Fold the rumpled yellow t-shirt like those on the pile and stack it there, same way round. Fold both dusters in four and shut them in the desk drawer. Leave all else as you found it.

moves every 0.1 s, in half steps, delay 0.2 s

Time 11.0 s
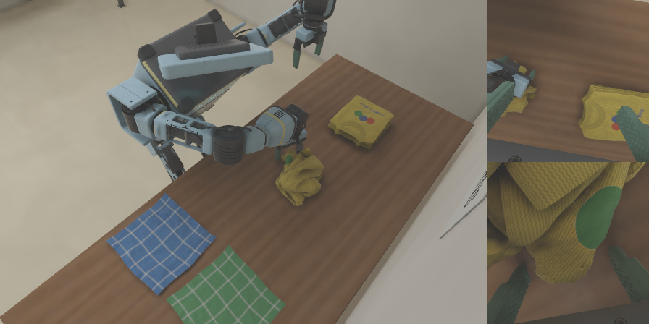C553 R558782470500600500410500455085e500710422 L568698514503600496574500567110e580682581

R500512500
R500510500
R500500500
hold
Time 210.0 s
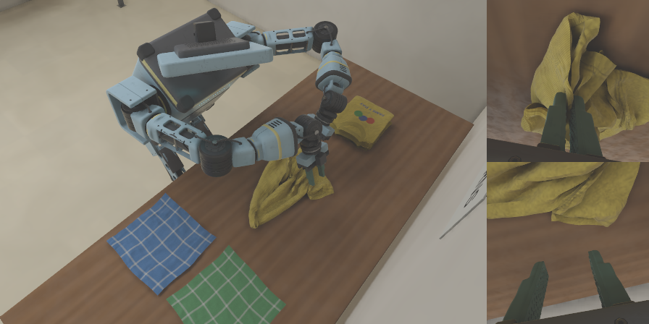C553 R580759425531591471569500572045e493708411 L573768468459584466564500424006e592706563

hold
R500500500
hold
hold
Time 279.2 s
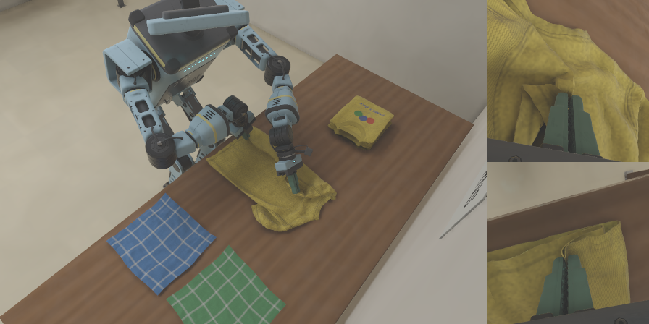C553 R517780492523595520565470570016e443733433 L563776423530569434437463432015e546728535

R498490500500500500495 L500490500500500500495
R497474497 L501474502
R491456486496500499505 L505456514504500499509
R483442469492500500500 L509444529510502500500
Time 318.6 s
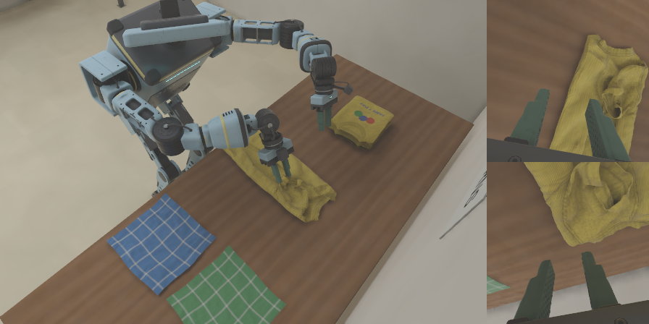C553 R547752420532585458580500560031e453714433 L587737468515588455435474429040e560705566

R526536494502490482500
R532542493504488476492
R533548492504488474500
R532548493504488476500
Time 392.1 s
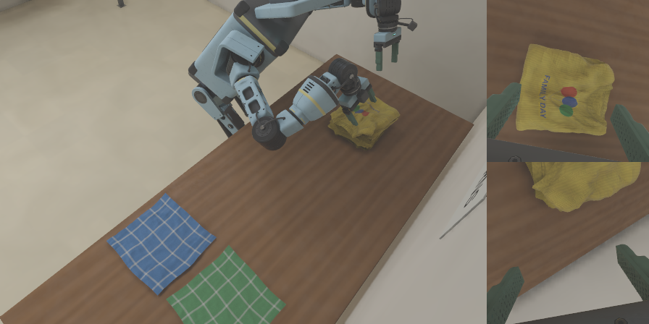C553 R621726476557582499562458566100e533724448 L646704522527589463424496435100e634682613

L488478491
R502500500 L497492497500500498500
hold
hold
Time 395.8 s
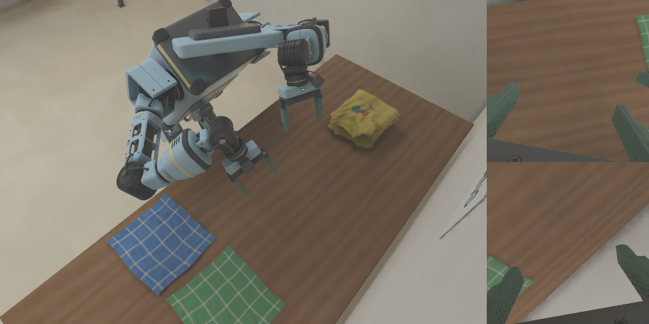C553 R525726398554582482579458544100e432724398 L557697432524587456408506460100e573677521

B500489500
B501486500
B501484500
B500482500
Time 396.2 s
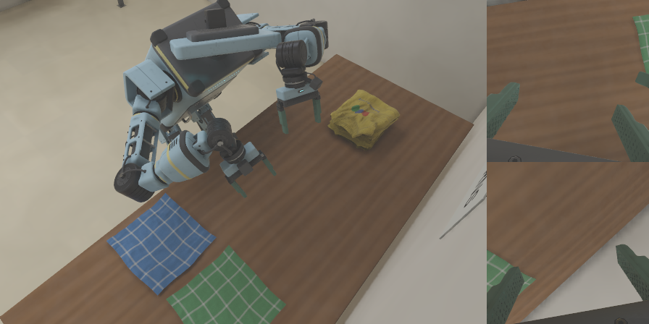C553 R522726395554582482579458544100e429724394 L554697429524587456408506460100e570677518

B500480501
B500478501
B500476500
B501473500
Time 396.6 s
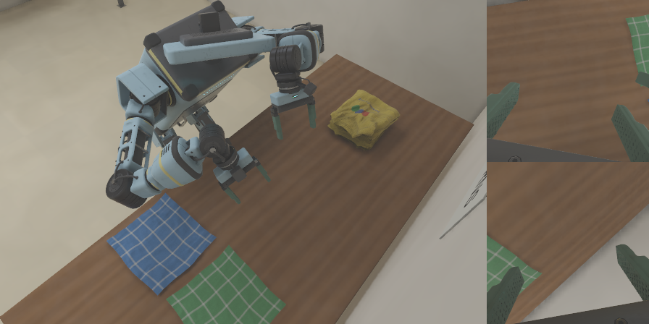C553 R516726388554582482579458544100e424724388 L548697422524587456408506460100e564677512

B501471500
B501470500
B500469500
B500467501
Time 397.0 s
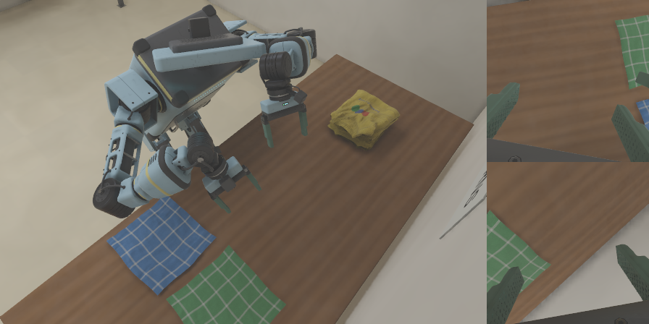C553 R509726380554582482579458544100e415724378 L541697414524587456408506460100e556677502

B501466501
B501464500
B501463500
B501462500
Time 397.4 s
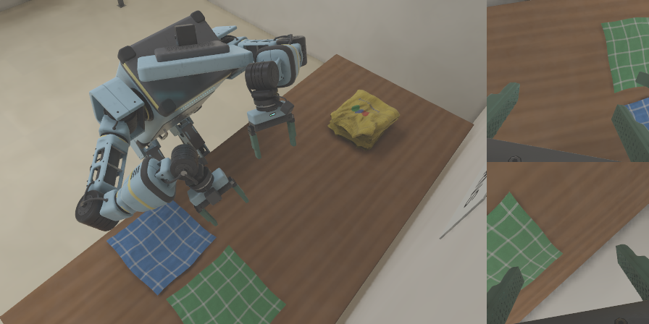C553 R498726368554582482579458545100e406724367 L530697402524587456408506460100e546677491

B501462501
B500462501
B500461500
B501460500
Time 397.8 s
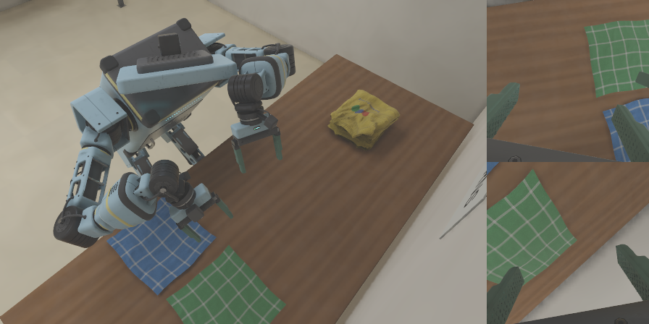C553 R489726357554582482579458545100e395724354 L520697391525587456409506460100e535677479

B501460500
B501461501
B501461501
B501461500
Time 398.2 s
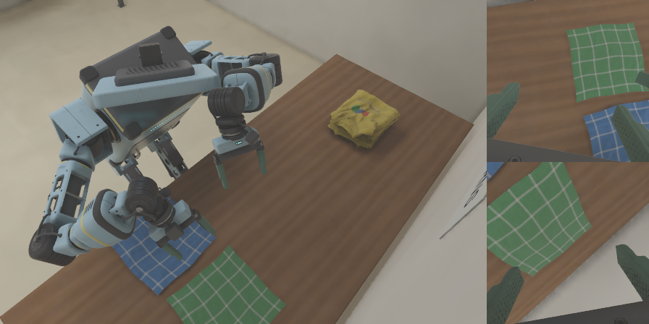C553 R477726343554582482579458545100e383724341 L509697378525587456409506460100e523677466

B501462500
B501463500
B500464500
B500465500
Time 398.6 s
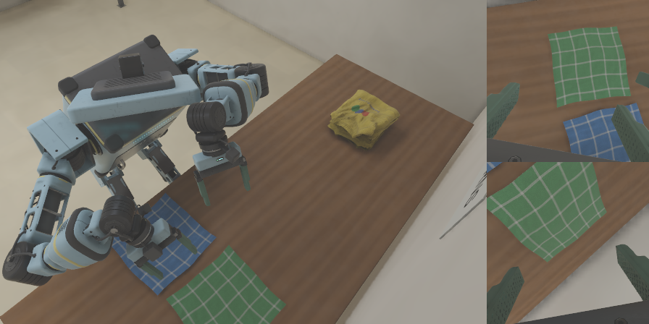C553 R466726331554582482579458545100e372724328 L498697365525587457409506460100e512677453

B501466501
B501467501
B501469500
B500470500
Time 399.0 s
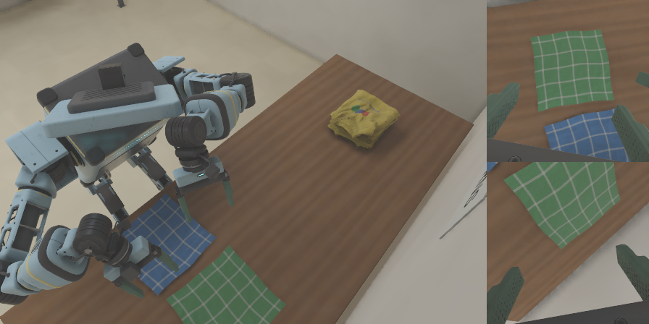C553 R456726319554582482579458545100e362724317 L487697354525587457409506460100e502677442

B500472500
B500474501
B501476500
B501478500
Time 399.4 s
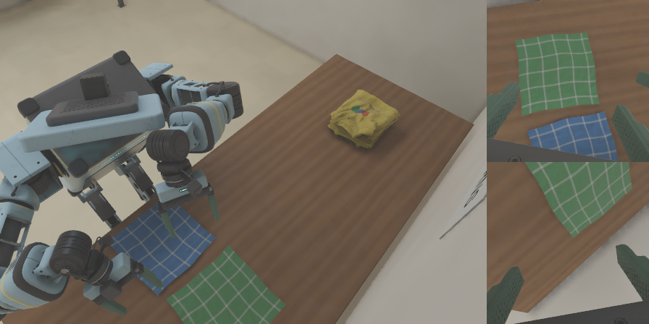C553 R446726309554582482579458545100e354724308 L478697343525587457409506460100e493677433

B501481500
B500483501
B500485500
B500487500
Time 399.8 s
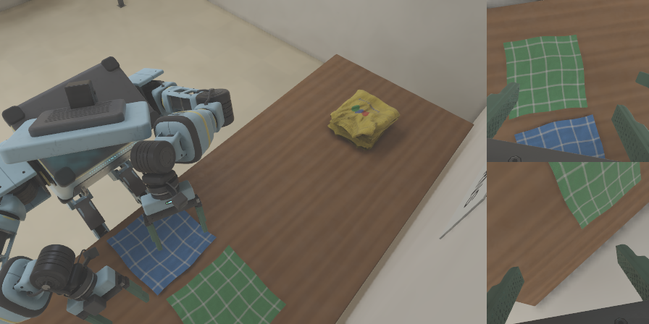C553 R441726303554582482579458545100e348724301 L473697337525587457409506460100e488677426

B500490500
B500493500
B500495500
hold
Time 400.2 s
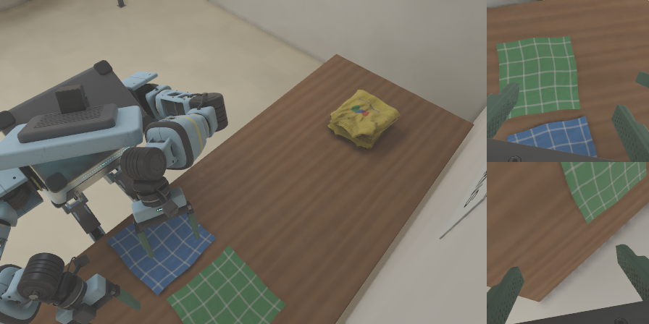C553 R438726299554582482579458545100e345724297 L469697333525587457409506460100e485677423

hold
hold
hold
hold
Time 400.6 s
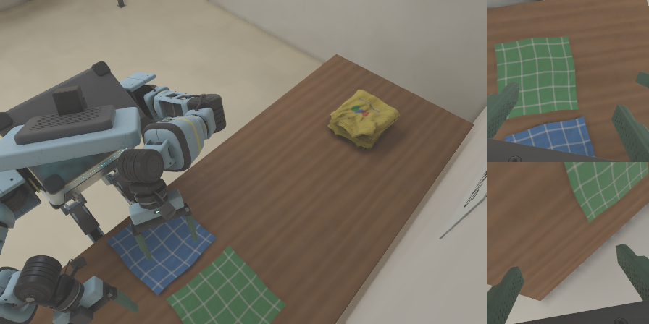C553 R437726298554582482579458545100e345724297 L469697333525587457409506460100e484677422

R500502500500502500497 L500502500500502500497
R508506502503506503500 L508512502502506500500
R516512504507512504493 L519522505506512499494
R525520506511520507500 L531538508509520498500
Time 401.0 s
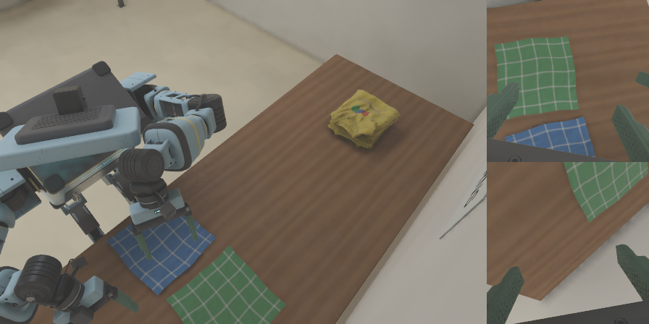C553 R438727298553583482580458543097e346724297 L469698333524587457408506462097e485678423

R531526508512528509495 L537548509511528498494
R535528509514530510500 L541552510512530501500
R535528510514530510494 L541552510512530501494
R535530509514530510500 L541552510513530499500
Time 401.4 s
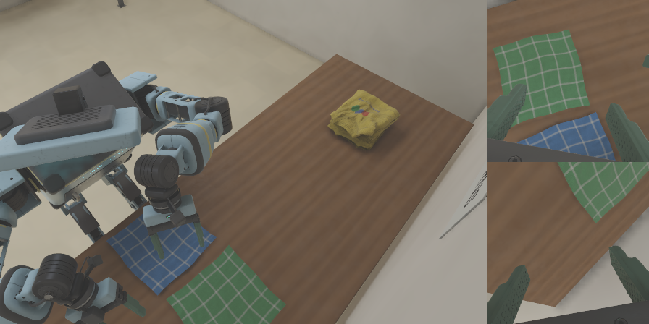C553 R443731300546587481588460526086e356725298 L476706334518590459403509477085e491684425

R535528509515530508494 L541552510513530499495
R535528510515530508500e547494511 L541552510513530499500
R535528510514530510494e541484510 L541552510513530499494
R533528510514530510500e541482510 L540552512513530499500
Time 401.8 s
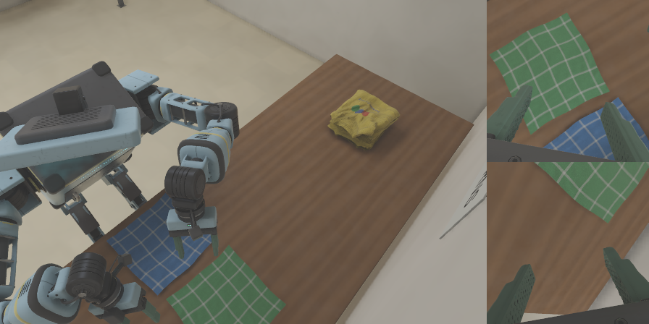C553 R452738302534592481594465498074e367725300 L486719337508594466401510504074e496692427

R533528510514528510494e542488512 L540552512513530499494
R535526510515528508500e545496517 L541550510511530498500
R534526512515530508495e547498520 L543550510511530498494
R534530512514530510500e545492519 L542552512513530497500
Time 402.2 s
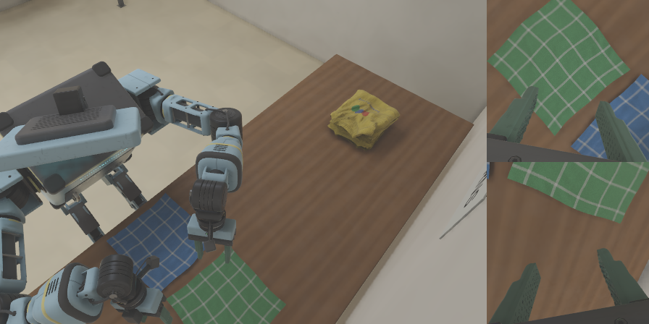C553 R458744304524596485593473476062e377722303 L494729339503596473404510525062e498698428

R535528510514530510494e543484519 L542554512513530497494
R535526510515530508500 L541550510513532499500
R534526512515528508494 L540550512513532499495
R534530512514528510500 L541552510511530498500
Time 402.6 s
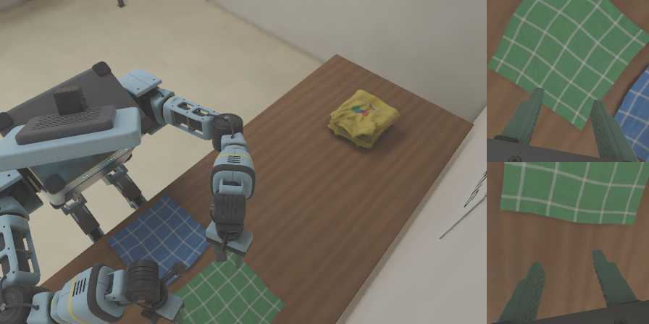C553 R466750306514599491586483452051e386720308 L504740342498598482412507547050e498704426

R535532510514530510494 L541556510511528498494
R531538508515528508500 L537560507511528498500
R528544503513524507494 L532566504511524498494
R523554497505514503500 L527572498507514498500
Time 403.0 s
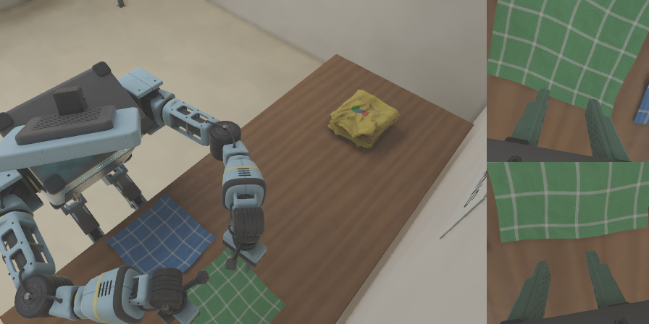C553 R473757309506600500574495433039e397722315 L512752344496600492425502567039e495709421

R522560495500504500497 L524576494502506499497
R516556494 L516566492
R510542492 L510550494
R503524495 L505528497
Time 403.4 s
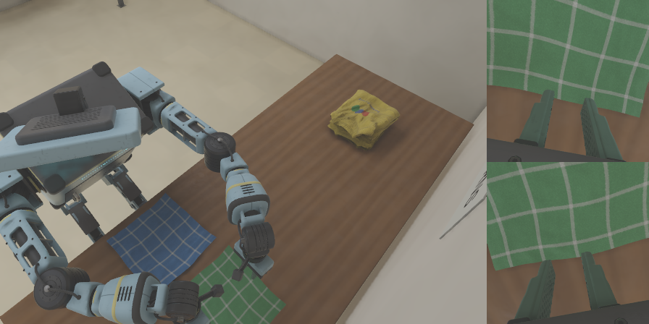C553 R478769309504600504568500427030e402726319 L518768343496600497432499574030e491716416

hold
hold
hold
R500508500 L498508500
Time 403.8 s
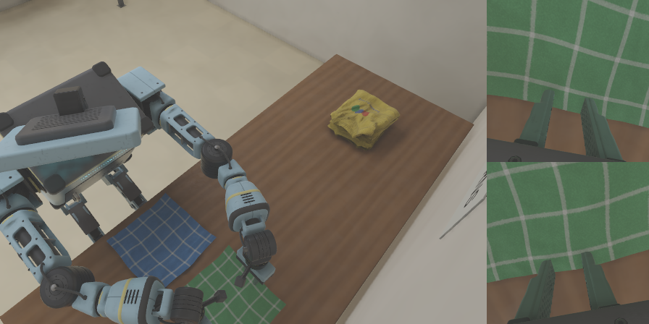C553 R479773308504600503568500427030e402727320 L519773343496600497432500573030e490718415

R498518500 L498516500
R498528500 L498526501
R498534500 L498530501
R500532500 L498526501
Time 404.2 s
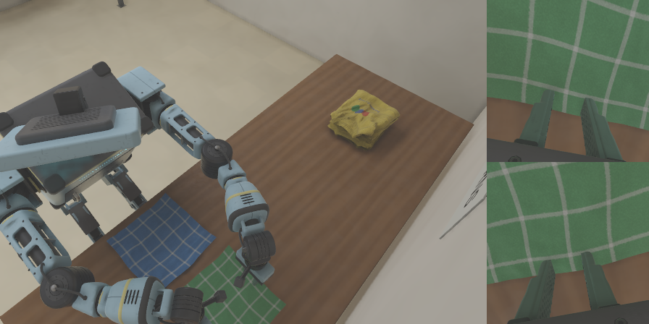C553 R479777308504600503568500427030e401729320 L519776343496600497432500573030e490720415

R500522500 L498520501
R500512500 L498510501
hold
hold
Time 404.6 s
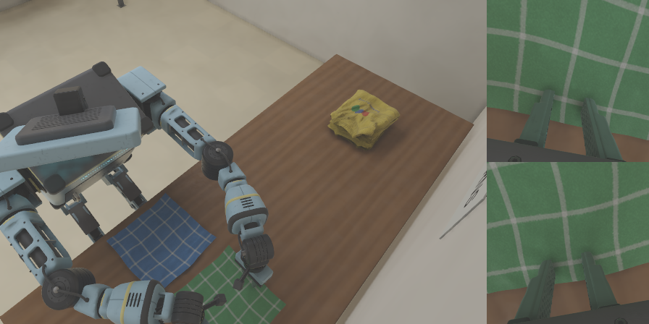C553 R479782308504600503568500427030e401732320 L518781343496600497432500573030e491722416

hold
R500500502 L500502500
R500504502 L500504500
R500506500 L500506500
R500506498 L500506500
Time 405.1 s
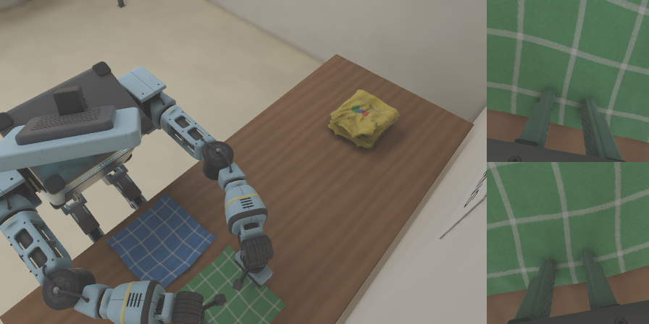C553 R479782308504600503568500427030e401732320 L518781343496600497432500573030e491722416

R500504500500500500493 L500506500500500500492
L500506500
R500504500500500500492
R500506498500500500490 L500508500
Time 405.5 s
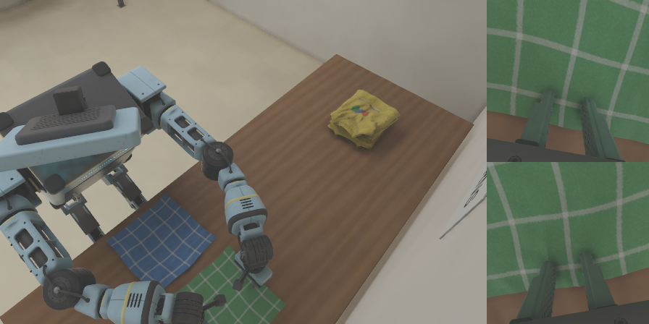C553 R479783308504600503568500427023e401732321 L518782343496600496432500573022e490723416

R500508498500500500503
hold
R500508500
L500510500
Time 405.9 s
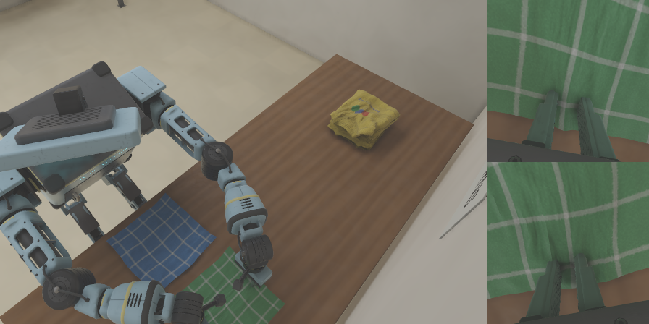C553 R479783308504600503568499427022e401732321 L518782343496600496432500573022e490723416

R500508500502500500490 L500510500500500500490
R500508500502500500490 L500508500500500500490
hold
hold
R500508498500500500494 L500510500500500502495
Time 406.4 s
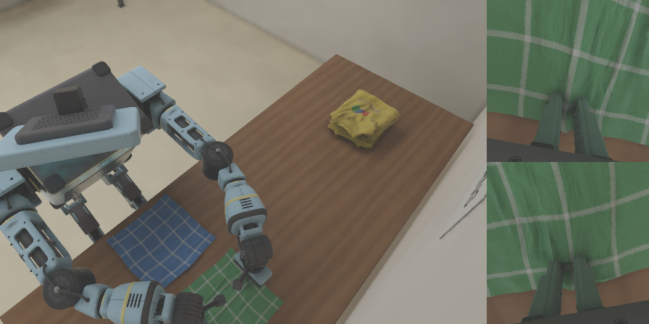C553 R479783308504600504568500427013e401732321 L518782343497600496432501573013e491723416

hold
L500508500502500500503
R499508498500500502504
R499508498500500502495 L502510500500500500495
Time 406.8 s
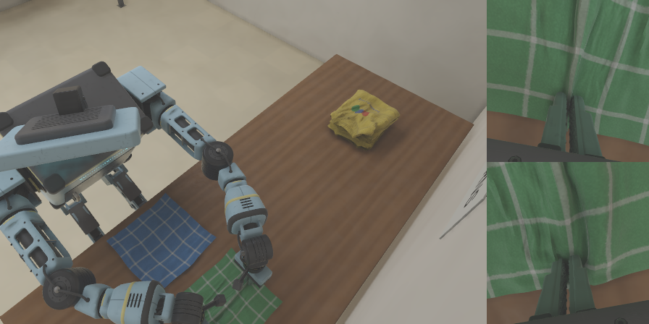C553 R479783308504600504568500427005e401732321 L518782343496600496432500573006e490723416

hold
L501508502
hold
R498510500
